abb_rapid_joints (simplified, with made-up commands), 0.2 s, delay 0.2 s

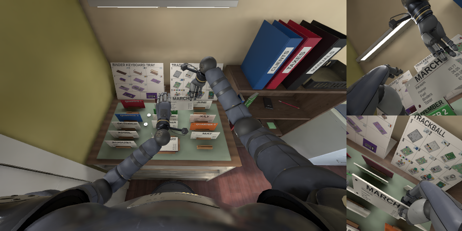R joints 52 12 -33 73 37 -99 35, 610 -104 216, -42 18 -89, 90 -1 -43, 0, tips 15 38 124, 20 53 125, 4 52 125, -13 47 122, -27 49 109. L joints 10 12 -47 106 -61 -51 71, 557 31 208, 78 -1 -63, -63 0 -78, 96, tips 15 20 119, 21 -111 122, 4 -113 121, -13 -114 118, -29 -111 98. Torso joints 865. Base. Head 0 54. Camera 122 0 716, 58 0 -81, 0 -100 0
T_ROB_R: MoveAbsJ [51.9,12.2,-33.3,73.0,36.7,-98.5,35.5], v10, fine, tool0;
T_ROB_R: g_MoveTo 0.0;
T_ROB_R: Set_thumb [14.9,38.2,124.0];
T_ROB_R: Set_index [20.5,52.7,125.5];
T_ROB_R: Set_middle [3.5,52.2,125.2];
T_ROB_R: Set_ring [-12.7,47.3,122.1];
T_ROB_R: Set_little [-27.3,48.8,109.5];
T_ROB_L: MoveAbsJ [9.6,11.8,-46.8,105.8,-61.0,-51.1,71.3], v10, fine, tool0;
T_ROB_L: g_MoveTo 96.0;
T_ROB_L: Set_thumb [14.8,19.5,118.9];
T_ROB_L: Set_index [21.1,-111.4,121.8];
T_ROB_L: Set_middle [4.0,-113.4,121.3];
T_ROB_L: Set_ring [-12.6,-113.8,117.5];
T_ROB_L: Set_little [-28.6,-111.2,97.5];
Set_torso [864.8];
Set_base [0.0,0.0,0.0];
Set_head [0.1,54.4];

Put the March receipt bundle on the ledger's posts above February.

T_ROB_R: MoveAbsJ [56.3,10.7,-39.0,67.6,42.5,-98.6,39.0], v150, fine, tool0;
T_ROB_R: Set_thumb [16.9,51.6,119.4];
T_ROB_R: Set_index [19.9,42.9,121.6];
T_ROB_R: Set_middle [4.1,48.4,123.1];
T_ROB_R: Set_ring [-12.7,47.2,122.1];
T_ROB_R: Set_little [-27.3,49.4,109.4];
T_ROB_L: MoveAbsJ [13.4,6.1,-51.6,91.6,-80.4,-50.7,89.0], v300, fine, tool0;
T_ROB_L: Set_thumb [15.2,19.0,119.5];
T_ROB_L: Set_index [21.3,-115.5,119.5];
T_ROB_L: Set_middle [4.1,-112.8,121.1];
T_ROB_L: Set_ring [-12.7,-113.6,117.9];
T_ROB_L: Set_little [-28.6,-111.2,97.6];
